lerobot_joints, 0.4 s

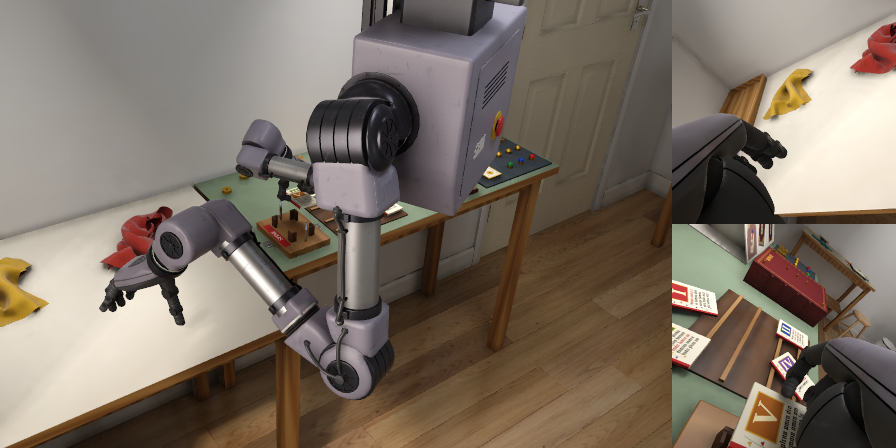R joints 19 -2 69 -32 -111 123, 435 -350 100, -1 0 -100, -61 -79 0, 32, tips 15 15 111, 24 78 112, 5 45 63, -12 42 57, -28 40 52. L joints -14 9 138 6 -87 7, 369 292 237, 0 0 -100, -100 0 0, 96, tips 15 12 123, 26 -105 124, 5 -106 125, -16 -106 122, -40 -102 103. Torso joints 677. Base. Camera -309 992 1039, 36 -75 -55, -89 -45 4
{"right_j1.pos": 18.9, "right_j2.pos": -2.1, "right_j3.pos": 69.3, "right_j4.pos": -32.4, "right_j5.pos": -110.6, "right_j6.pos": 123.0, "right_grip.pos": 33, "right_thumb_x.pos": 14.8, "right_thumb_y.pos": 14.5, "right_thumb_z.pos": 111.0, "right_index_x.pos": 23.7, "right_index_y.pos": 78.3, "right_index_z.pos": 111.9, "right_middle_x.pos": 5.0, "right_middle_y.pos": 44.7, "right_middle_z.pos": 63.2, "right_ring_x.pos": -11.7, "right_ring_y.pos": 42.4, "right_ring_z.pos": 56.8, "right_little_x.pos": -27.6, "right_little_y.pos": 39.8, "right_little_z.pos": 51.6, "left_j1.pos": -14.0, "left_j2.pos": 8.8, "left_j3.pos": 138.0, "left_j4.pos": 5.6, "left_j5.pos": -86.6, "left_j6.pos": 6.6, "left_grip.pos": 100, "left_thumb_x.pos": 15.0, "left_thumb_y.pos": 12.0, "left_thumb_z.pos": 123.1, "left_index_x.pos": 25.9, "left_index_y.pos": -105.4, "left_index_z.pos": 124.4, "left_middle_x.pos": 5.0, "left_middle_y.pos": -106.2, "left_middle_z.pos": 125.3, "left_ring_x.pos": -16.1, "left_ring_y.pos": -106.3, "left_ring_z.pos": 121.7, "left_little_x.pos": -39.7, "left_little_y.pos": -102.0, "left_little_z.pos": 103.2, "t1.pos": 677.2, "forward.pos": 0.0, "left.pos": 0.0, "turn_left.pos": 0.0}

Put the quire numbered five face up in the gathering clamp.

{"right_j1.pos": 19.1, "right_j2.pos": -1.8, "right_j3.pos": 69.2, "right_j4.pos": -32.2, "right_j5.pos": -110.6, "right_j6.pos": 122.9, "right_grip.pos": 17, "right_thumb_x.pos": 17.6, "right_thumb_y.pos": 31.5, "right_thumb_z.pos": 106.9, "right_index_x.pos": 22.7, "right_index_y.pos": 62.3, "right_index_z.pos": 105.9, "right_middle_x.pos": 5.0, "right_middle_y.pos": 44.7, "right_middle_z.pos": 63.2, "right_ring_x.pos": -11.6, "right_ring_y.pos": 42.5, "right_ring_z.pos": 57.4, "right_little_x.pos": -27.6, "right_little_y.pos": 39.8, "right_little_z.pos": 51.6, "left_j1.pos": -13.6, "left_j2.pos": 8.0, "left_j3.pos": 137.8, "left_j4.pos": 5.1, "left_j5.pos": -86.9, "left_j6.pos": 6.0, "left_grip.pos": 100, "left_thumb_x.pos": 15.0, "left_thumb_y.pos": 11.9, "left_thumb_z.pos": 123.1, "left_index_x.pos": 25.9, "left_index_y.pos": -105.4, "left_index_z.pos": 124.4, "left_middle_x.pos": 5.0, "left_middle_y.pos": -106.2, "left_middle_z.pos": 125.3, "left_ring_x.pos": -16.1, "left_ring_y.pos": -106.3, "left_ring_z.pos": 121.7, "left_little_x.pos": -39.7, "left_little_y.pos": -102.0, "left_little_z.pos": 103.2, "t1.pos": 677.2, "forward.pos": -35.8, "left.pos": 42.7, "turn_left.pos": 2.7}
